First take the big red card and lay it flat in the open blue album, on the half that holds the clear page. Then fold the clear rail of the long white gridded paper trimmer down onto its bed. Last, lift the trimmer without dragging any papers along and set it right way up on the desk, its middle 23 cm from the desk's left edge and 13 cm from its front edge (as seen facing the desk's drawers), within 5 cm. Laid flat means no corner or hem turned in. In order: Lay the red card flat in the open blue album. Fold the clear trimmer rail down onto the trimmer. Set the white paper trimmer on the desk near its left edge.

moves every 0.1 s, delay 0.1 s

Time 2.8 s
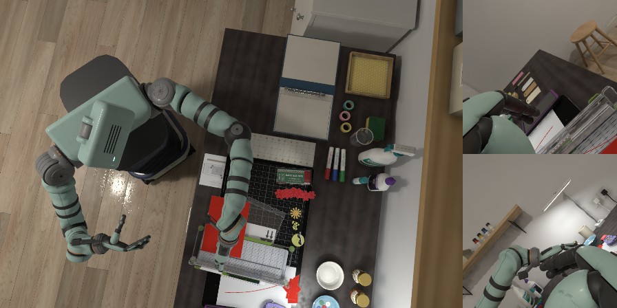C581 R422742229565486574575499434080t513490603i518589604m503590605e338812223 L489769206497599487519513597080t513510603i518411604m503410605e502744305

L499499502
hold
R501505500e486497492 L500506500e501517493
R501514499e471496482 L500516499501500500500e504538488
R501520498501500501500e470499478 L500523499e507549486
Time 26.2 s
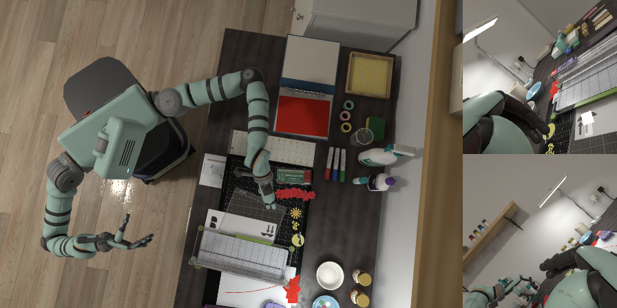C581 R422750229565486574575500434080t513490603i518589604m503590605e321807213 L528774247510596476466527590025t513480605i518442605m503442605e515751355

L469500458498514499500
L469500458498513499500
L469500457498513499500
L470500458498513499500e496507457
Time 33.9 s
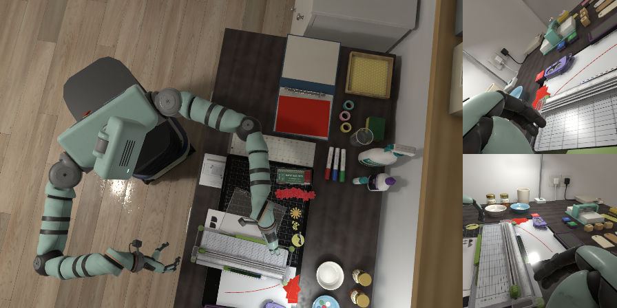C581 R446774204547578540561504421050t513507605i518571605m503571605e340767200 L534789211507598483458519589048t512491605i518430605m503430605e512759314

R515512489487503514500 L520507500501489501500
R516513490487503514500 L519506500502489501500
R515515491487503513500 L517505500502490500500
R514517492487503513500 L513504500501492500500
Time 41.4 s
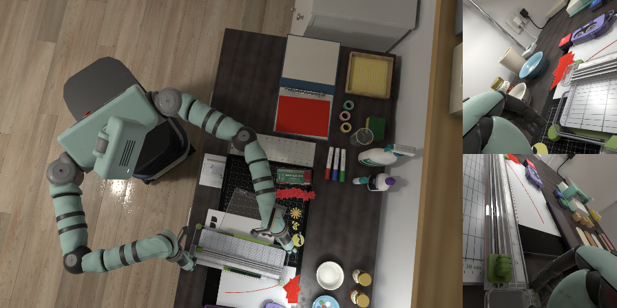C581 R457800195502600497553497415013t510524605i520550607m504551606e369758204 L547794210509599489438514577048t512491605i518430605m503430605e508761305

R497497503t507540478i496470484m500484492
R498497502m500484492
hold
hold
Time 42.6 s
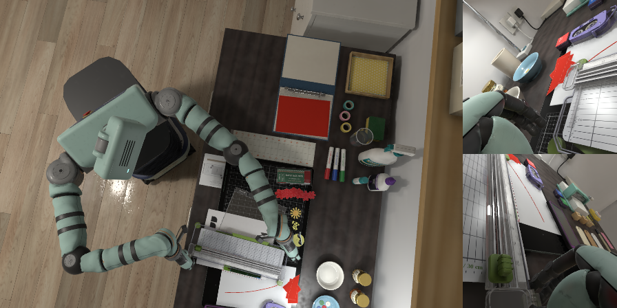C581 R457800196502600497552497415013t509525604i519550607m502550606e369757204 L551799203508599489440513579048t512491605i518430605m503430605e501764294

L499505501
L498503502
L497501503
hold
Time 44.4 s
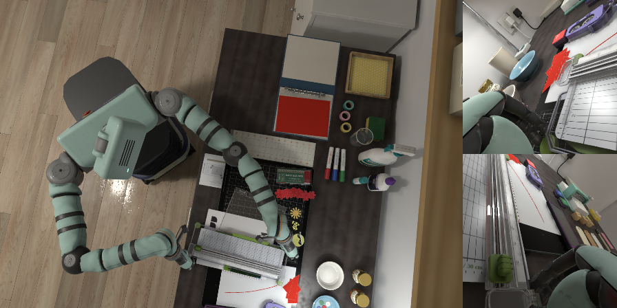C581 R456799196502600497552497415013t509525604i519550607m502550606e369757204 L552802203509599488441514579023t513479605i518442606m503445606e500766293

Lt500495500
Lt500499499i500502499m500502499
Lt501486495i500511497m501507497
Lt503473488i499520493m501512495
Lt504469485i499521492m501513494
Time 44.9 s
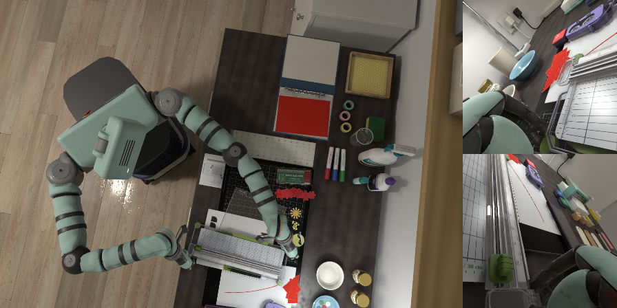C581 R457800196502600498552497415013t509525604i519550607m502550606e369757204 L552802202509599489441514579018t513475604i518443605m503446605e500766292

Lt503473488i499517494m500511495
L496498504t503472487i500518493m500511495
Lm500512495
Lt503470485i499521492
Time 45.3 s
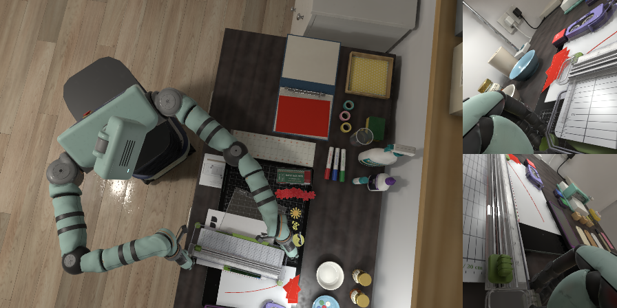C581 R456800196502600498552497415013t509525604i519550607m502550606e369757204 L552802203509599489441514579014t513473603i518444605m503447605e501766293

L496497503t503468483i498523490m501513494
Lt503467482
Li500524490
R499494502 L496494504t504468483
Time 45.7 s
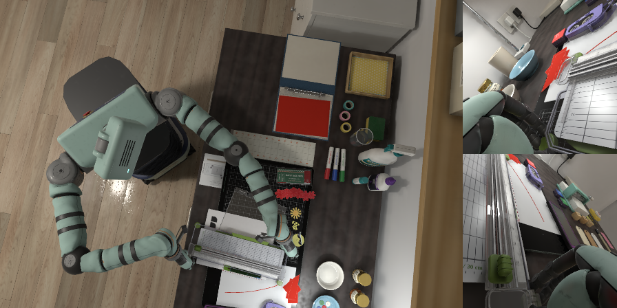C581 R456800196502600497552497415013t509525604i519550607m502550606e369757204 L551802203509599489441514579014t513472603i517444605m502448605e501766294

R498489503 L496489505
R496484506 L495483508
R496480510 L494478514500499500500t504467482i503523490m502515494
R497480514500498499500 L494477520500498499500
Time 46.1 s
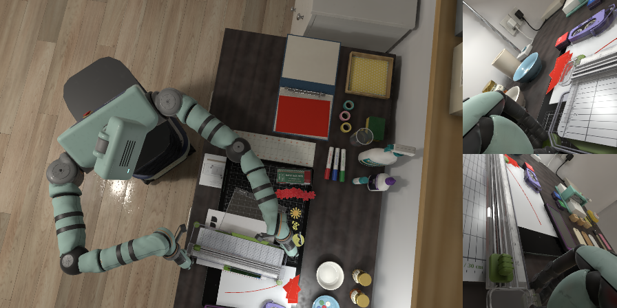C581 R456795198502600497552497415013t509525604i519550607m502550606e368755204 L551798205509599488441515579000t514464601i514451603m502451603e503764296

R497484517500497499500t507540479i497469483 L495481526500498499500t503481489m501507498e515489525
R497487518500497499500 L496485528500497500500t503482489i499519491m500504499
R498489515 L497488523t499511507i499498502m500496505
L498493512501499500500t499509507m500497505
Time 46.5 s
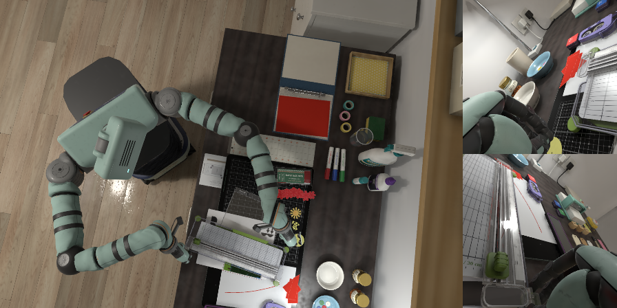C581 R455789205503600497555496417013t512525605i519551607m502550605e368751205 L549790215511599488438516577000t514456598i518453603m504461601e510759309

R499497502t504540479 Li500501502
Lt499502502i500503500
Lt499504500m500495500
R498499500 L498498499t499510500i500496500m500491500
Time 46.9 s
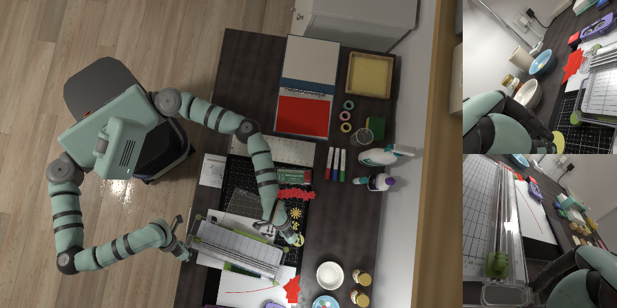C581 R455789206503600497555496417013t512525605i519551607m502549605e368750205 L549790216511599489438515577000t513464604i518453605m504458605e511758312

R498502499 L497500496500501500500t499515500i500489500m500487500
R497505498500501500500t503540478 L497502492501502501500t500518500i500484500m500486500
R497507497 L497503489501502501500t500519500i500482500m500484500
R497508497 L496503488501502501500t500515500i500487500m500484500
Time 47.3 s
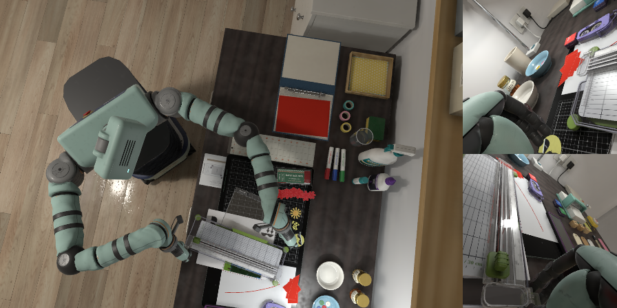C581 R455791205503600497555496416013t511525605i519551607m502550605e368751205 L549791214509599490439514578024t513479605i518441605m504443605e510759309

R497509497500501500500 L496503488501503501500i500492500m500489500
R496509497 L496503488501503501500
R496508497t503540479 L496503489501502501500
R497507497500501500500 L496502490500502500500
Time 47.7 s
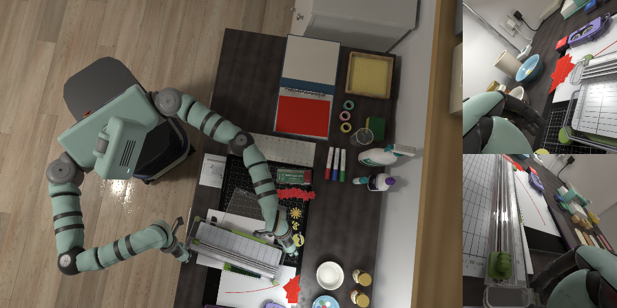C581 R454796203503600497554496416013t511525605i519551607m502550606e367754204 L548794208507599492442511581048t512491605i518430605m504430605e506760301

R497505498 L497502492500502500500
R498503499 L497501496
R498502499 L497500498500501500500
L497499500
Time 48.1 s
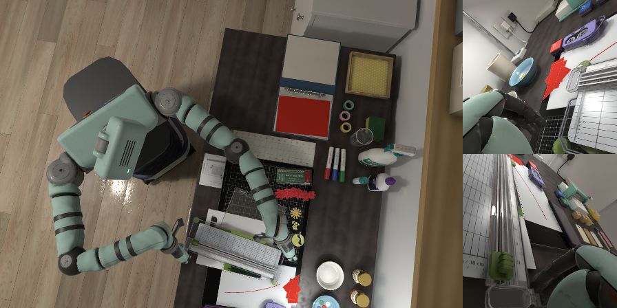C581 R453799202503600497553496415013t510525605i519551607m502550606e367755203 L548795204506600492444510582048t512491605i518430605m504430605e502762295

R499498501500500501500
hold
hold
L499502501
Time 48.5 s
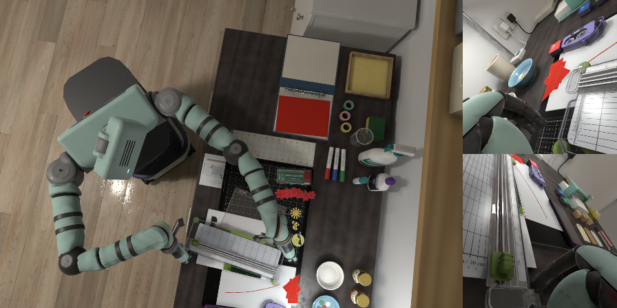C581 R453800202502600497552497415013t510525605i519550607m502550606e367755203 L548795204506600492444510582048t512491605i518430605m504430605e501762294

L500505499501499500500
L500508499
L498508500500500500500
L498508502
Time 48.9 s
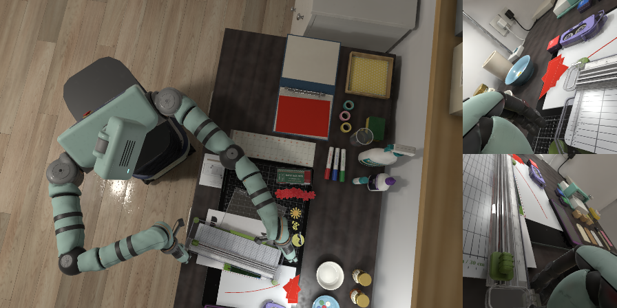C581 R453800202502600497552497415013t509525605i519550607m502550606e367755203 L548799202505600493443509582048t513491605i518430605m504430605e497763290

L498506503
L497503503
L496501504
hold
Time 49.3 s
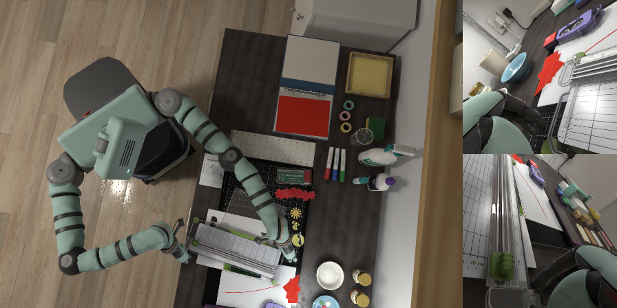C581 R453800202502600497552497415013t509525605i519550607m502550606e367755203 L549801202505600493444509582048t513491605i518430605m504430605e496765288

hold
Rt503539479i497469482m502484492
hold
hold
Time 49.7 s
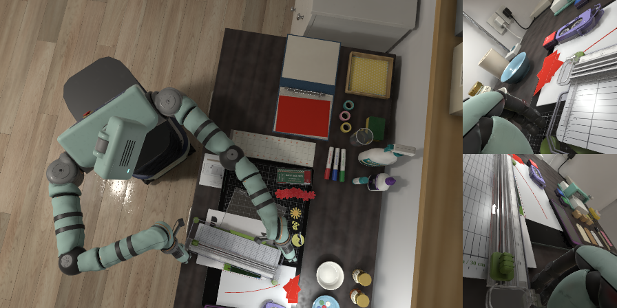C581 R453800202502600497552497415012t508525604i519550606m500550606e367755203 L549802202505600493444509582048t513491605i518430605m504430605e497765289

Ri497470483m505482490 L497498503
Lt500494500i500505500m500505500
L496499503
Rm503483491 Lt500494500i500505500m500505500
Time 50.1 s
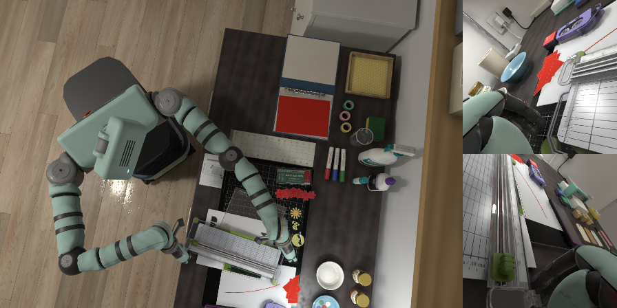C581 R453800202502600497552497415012t508525604i519549606m502550606e367755203 L549802202505600493444509582044t513489605i518432605m504432605e497765289

L496500504t500495500i500505500m500505500
Lt500496500i500505500m500505500
R499498501500499500500m505482490 L497500504t500496500i500505500m500505500
Lt500496500i500505500m500505500
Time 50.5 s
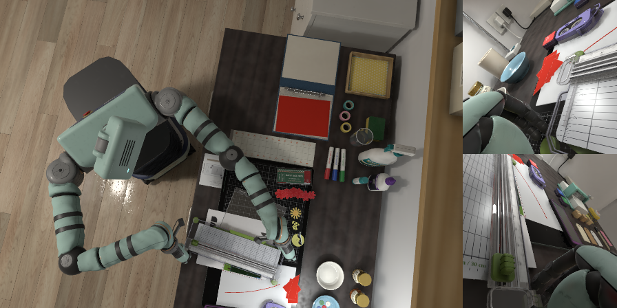C581 R453799202502600497552497415012t508525604i519549606m499550606e367755203 L549802202505600493443509582033t513484605i518439605m504438605e497765289

Lt500495500i500505500m500505500
Lt500495500i500505500m500505500
Lt500495500i500505500m500505500
Lt500495500i500505500m500505500
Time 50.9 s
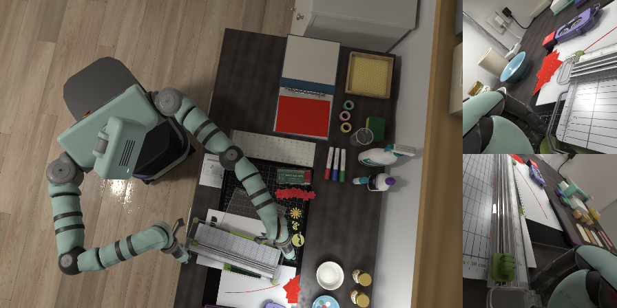C581 R453800202502600497552497415012t508525604i519549606m501550606e367756203 L549802202505600493443509582023t513481605i518444605m504444605e497765289

Lt500494500i500502500m500505500
Lt500494500i500500499m500505500
Lt501492498i500506498m500502499
Lt502478492i499516494m500507496
Lt504466483i499525489m500512493
Lt505463480i499526488m500513493
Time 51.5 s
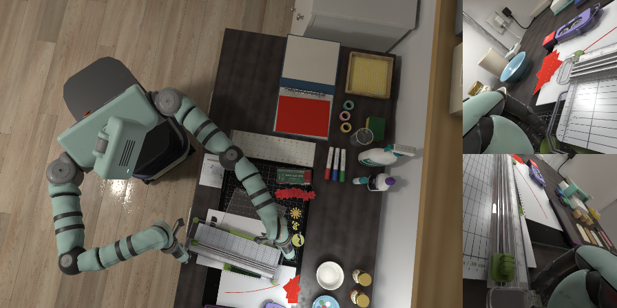C581 R453800202502600497552497415012t508525604i519549606m501550606e367756203 L549802202505600493443509582016t513477605i518447605m504448605e497765289

Lt505463480m501513494
R499498500 L497498503t505464481
L497497503i499526487
hold
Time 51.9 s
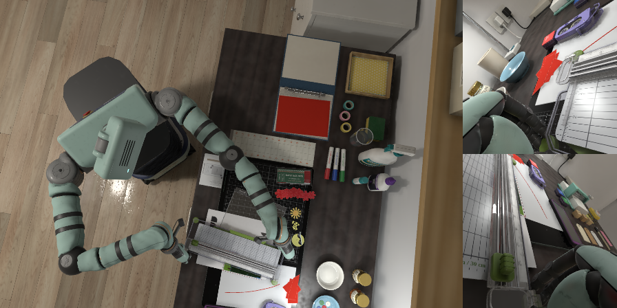C581 R453800202502600497552497415012t508525604i519549606m501550606e367756203 L549802202505600493444509582014t513475604i517448605m504449605e497765289

R498498501500499499500 L497496503
L497494503500500499500
R498497501500499499500 L496493504
L495493504499500498500
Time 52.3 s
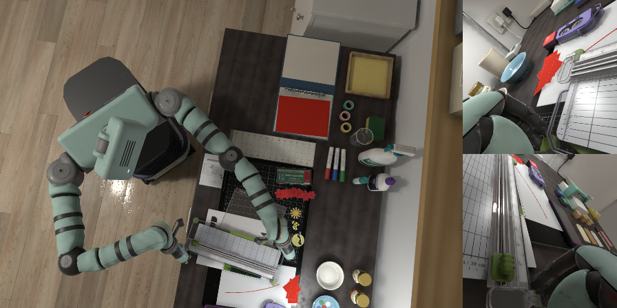C581 R453800202503600497553496415012t508525604i519549606m501550606e366756203 L549801202506600493443509582014t514475604i519448605m504450605e497765289

R498498502499500498500 L496493504
L496493504499500499500
R498498501500499499500 L496493504
R498497501500499499500 L496494503500500499500
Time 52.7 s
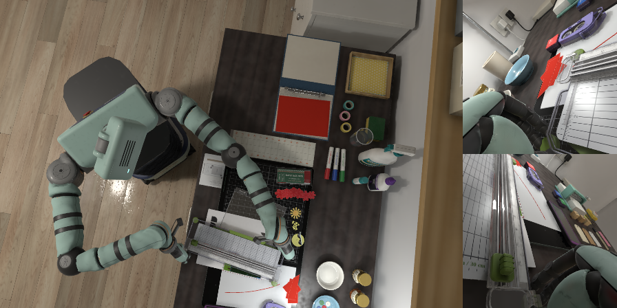C581 R453800202505600496552494415012t508525604i519549606m501550606e366756203 L548799202508599492443511582014t514475604i519448605m504450605e499764291

L496495503
hold
hold
hold
R499495503 L497494505
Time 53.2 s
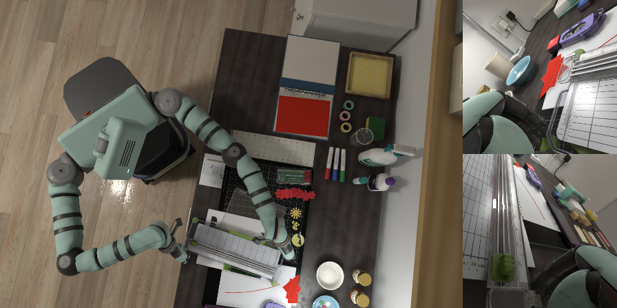C581 R453800202506600496552494415012t508525604i519549606m501550606e365756203 L548799202508599492443511582014t514475604i519448605m504450605e499763292

R498491506 L496491508499500499500
R499488509500498500500t506539479i498469482 L497488513
R500487512 L498487519500499500500
R500489513500497500500 L499489523500497501500
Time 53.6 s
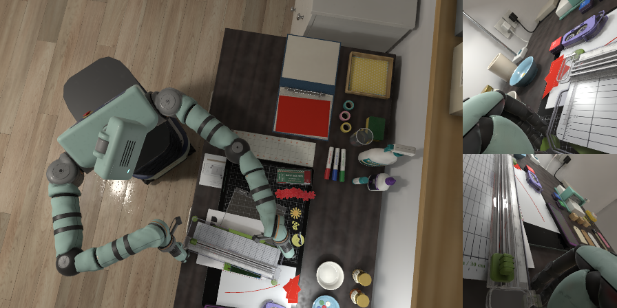C581 R452797204506600496553494415012t508525604i519549606m501550606e365755203 L548796205509599492443512581014t514475604i519448605m504450605e503762296

R501492513500496501500 L499493526500497501500e514495521
R502494513501495501500 L500496526501497501500
R502494513501495500500 L500496526501496501500
R501494511501496500500 L499496522501497501500
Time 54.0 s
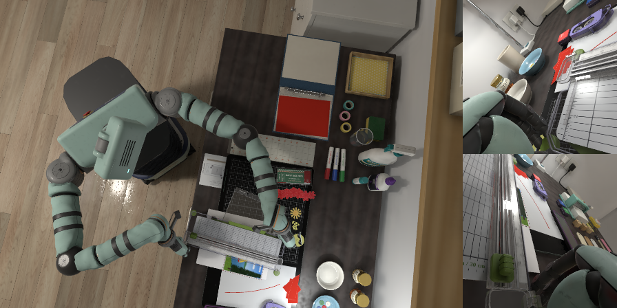C581 R453794209505600497557495418013t508524604i518549606m501550606e367752204 L549794215509599493439511579014t514475604i519448605m504450605e510760308

R501495509 L499496518500498501500
R500496506500498500500i499470483m503483490 L499496513
R500497505500498500500 L498497509501499500500
Rt505540479m502484491 L498497505
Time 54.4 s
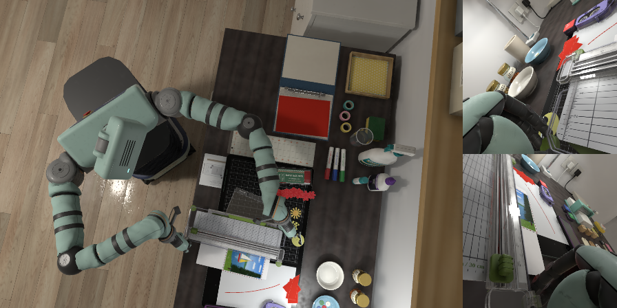C581 R454793213505600498560495420013t508524605i518549606m502550606e368752204 L549793223508599493436510576014t514475604i519448605m504450605e513759316

Rm500486493 L498497502500500500500
R499497500500499500500i499472484m498488495
hold
Rt507541479m499486493 Lt503464481
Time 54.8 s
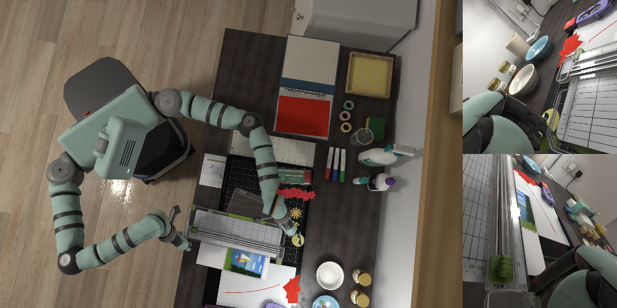C581 R455793213505600498560495420014t507523604i517548606m506551606e368752205 L549793224508600494435510576014t514475604i519448605m504450605e514758317

R498498501m499484492
L499496500
hold
Rt508541479m502482491 L500497500
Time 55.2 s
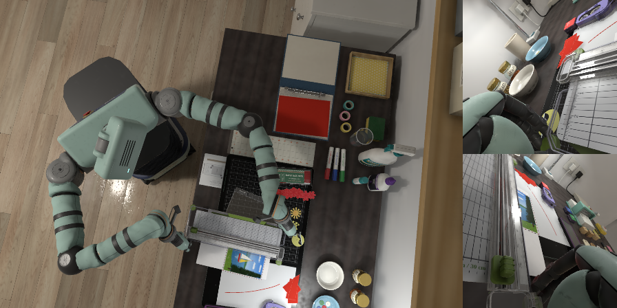C581 R455793214505600498561495421013t507523604i517548606m501551606e368752205 L549793223508600494435510576014t514475604i519448605m504450605e513758317

hold
hold
Rm497487494
R498494501 L498493502
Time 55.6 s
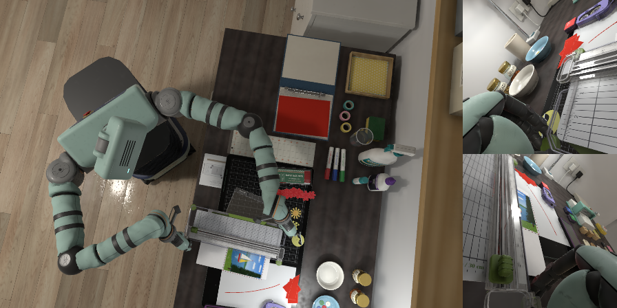C581 R455793214505600498561495421014t508523605i517548606m508551606e368752205 L550793223508600494435510576014t514475604i519448605m504450605e513758316

R497486502e499484505 L498484502499500499500e496498495
R497476502499500499500t509541479m500483492e496467511 L498474503e492494494
R497468503e495460514 L497467504499500499500e488488492
R496467503e496462514 L497467504e486486489
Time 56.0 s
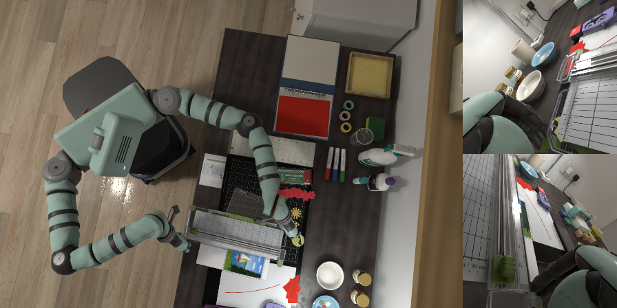C581 R455786214506600497560494421014t507523604i517548606m505552606e367744207 L549785223508599493436511576014t514475604i519448605m504450605e512756317

R498473500e497467512 L499473501e485486487
R499481498m497484492e499475510 L500481499e485486488
R499483498e499477509 L500483499e485486489
R498482499e499477509 L499481501e484485489
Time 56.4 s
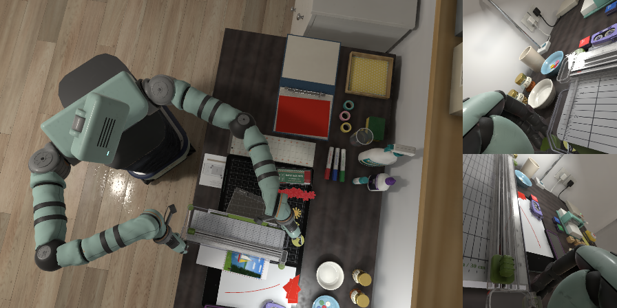C581 R454775214505600497561494421014t507523604i517548606m504552606e365728213 L549775224508599493436511576014t514475604i519448605m504450605e507749314

R497480500t510541479m502482491e500476510 L498479502e482483488
R497481500e501475511 L498481502e479482485
R498487499501500501500e502478510 L499488501501500500500e476482483
R499496498e504487507 L499497501e479489483
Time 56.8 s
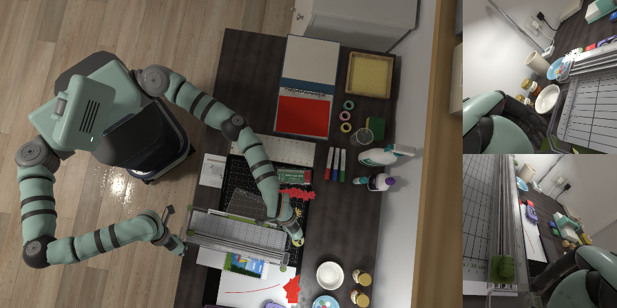C581 R454767214505600497561494421013t508523605i517548606m499550606e364716218 L549767223508599493436511576014t514475604i519448605m504450605e500741311

R499502498e503497503 L499502501e489500488
Le496503493
Rm505483490
R498496501
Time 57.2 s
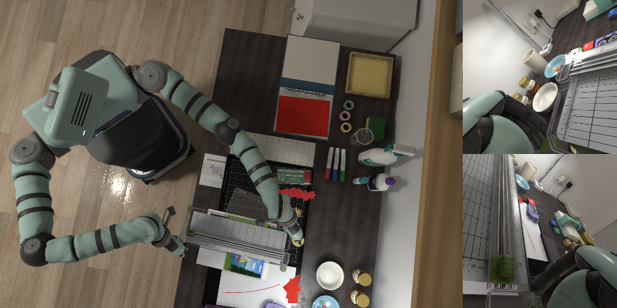C581 R455769213504600498561496421013t508523605i517548606m499550606e365712220 L550769223507600494436509576014t514475604i519448605m504450605e495740307

hold
R498497503500499500500m503483491 L498494508500499500500
R501499504500497500500 L500497516500497500500
R505502508500494500500m502484491 L503499528500495499500
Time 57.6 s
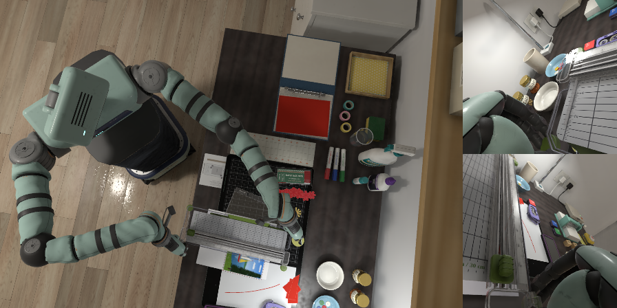C581 R455768214504600498562496422014t508523605i517548606m504551606e365712220 L550769225507600495434509575014t514475604i519448605m504450605e496740308

R509504512500492500500t508542478m499486493 L506501540499492499500
R512505515500491499500 L506502546499491500500
R513505515500490499500m496487494 L506503548500491500500e516507542
R513505515500490500500m499485493 L505503547500490500500e513503540
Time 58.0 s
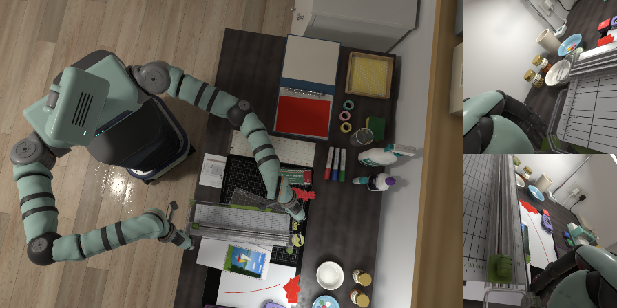C581 R460772219505600499571495430014t509523605i518548606m505551606e368714220 L553772241509599495426510567014t514475604i519448605m504450605e505747325

R513505515500491500500 L504503546500490500500e510502539
R514505514500490499500 L504503546501491500500
R515505515500490499500 L504503546501491501500
R516505515500490499500 L503503546500490501500
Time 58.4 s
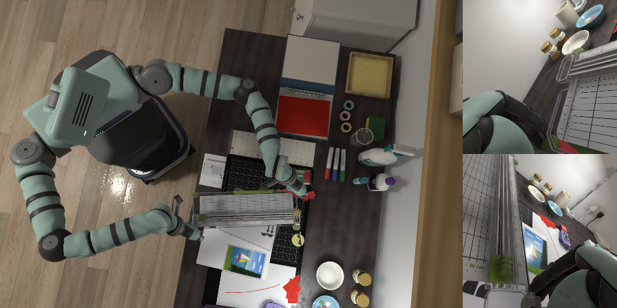C581 R467775225505600499581495441014t508523605i518548606m505551606e373718221 L556775261510599496417511555014t514475604i519448605m504450605e510749344

R516506516500490500500 L502504546500490500500t502464480i497526487m500511494
R515506516500491500500t509542478i499473485m499484492 L501504545501491500500
R515505517500491499500 L500503545501491500500
R515505517500491499500 L499503545500491500500
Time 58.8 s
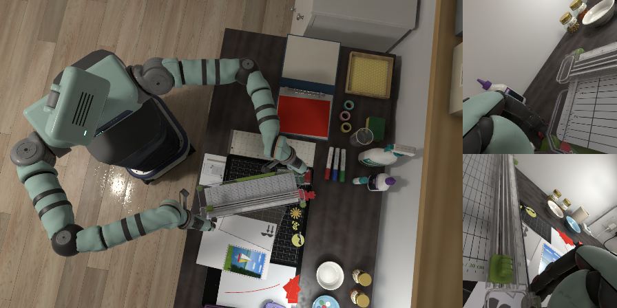C581 R475779232505600500588496453014t508523605i518548606m503551606e380722224 L558779280510599497410510543014t513476604i519448605m504450605e510746361

R513505518500491499500 L498502545500491500500
R512505520500491499500 L496502544501491500500
R511505520500492499500 L495502544501491499500
R510504521500492499500 L494502544501492499500
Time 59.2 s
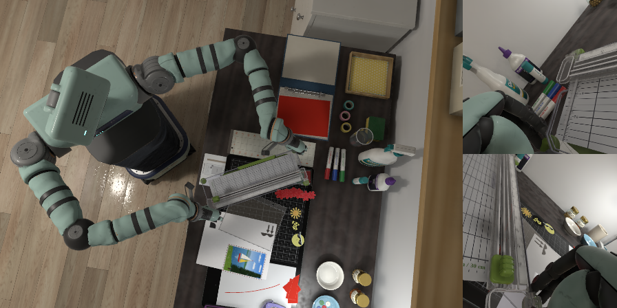C581 R482782241506600501594495465013t508523605i517548606m502551606e386725227 L558781299511599498405511530014t513476604i519448605m504450605e507738377

R509504522500492499500 L493502544501492500500
R508504522500493499500 L492501543501492500500
R508504523500493498500 L491501543501493500500
R508504523500493498500m503483491 L490501543501493500500
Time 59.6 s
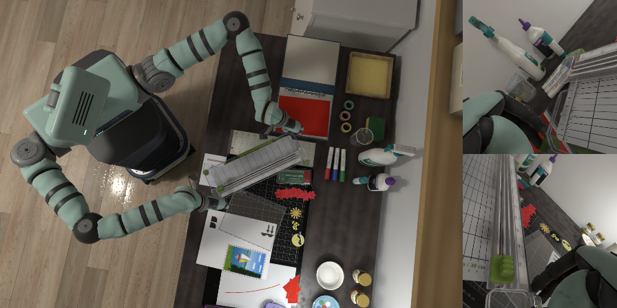C581 R487785251507600502597494477013t508523605i517548606m502551606e391729231 L556784317513599500403512519014t513476604i519448605m504450605e500720387

R508504523500493499500 L490501543501492500500
R509504524500493499500 L490502543501492500500
R510504524500493499500 L490502543501492499500
R509504525500493499500 L490502542501492499500
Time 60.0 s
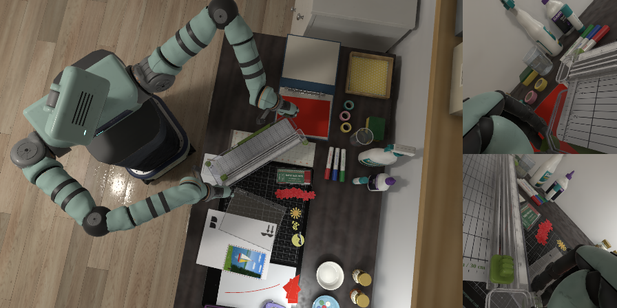C581 R492788261508600503599493487013t508523605i517548606m499550605e396732236 L553786335513599502401513509014t513476604i518448605m504450605e491702387

R509504525500493499500 L490502541501492500500
R510504525500493499500 L489502541501492500500
R510504525500493499500 L489502541500492500500
R509506525500494498500 L489504540501493499500
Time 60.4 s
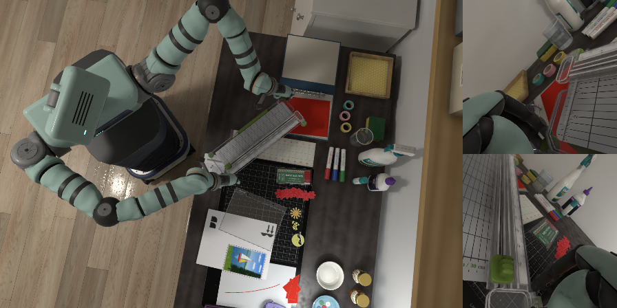C581 R497791272508600504600492498013t508523605i517548606m499550605e402735243 L549788352514599503401514497014t513476604i518448605m504450605e485694387

R508510525500494498500 L491506538502494499500
R506513521501496498500 L494507531502495499500
R504515515501498498500 L496508522502497498500
R501513510501499498500 L498507514
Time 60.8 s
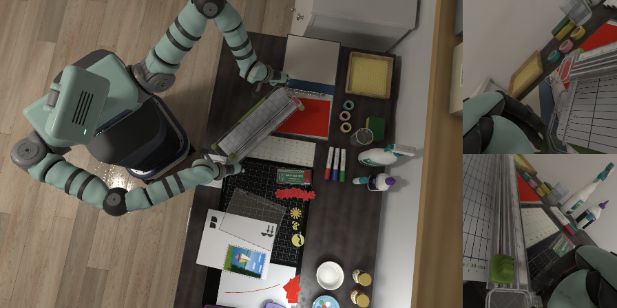C581 R502797282510599506599490506013t508523605i517548606m499550605e406740250 L547792366515599506402516490014t513476604i518448605m504450604e482692389

R499510507501500498500 L499505509
R498505504 L498502506501500499500
hold
hold
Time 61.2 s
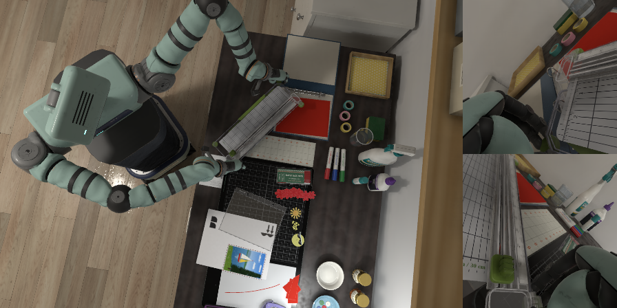C581 R502801285511599507599488506013t508523605i517548606m499550605e407744253 L547795369517598507402517490014t513476604i518448605m504450604e483694391

Rt509541479i499474486m505483491
R498499499500501500500t504521494i499487495m503492497
Rt500499500i500501500m499500500
R498499499m499501500
R498499499t500499500i500501500
